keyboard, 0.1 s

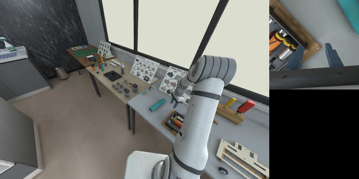R 344 628 509, -6 100 -6, -11 6 99, 46. Base. Camera 735, 0 66 75, 100 0 0

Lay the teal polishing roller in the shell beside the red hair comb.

> a6 w14 q4 z4
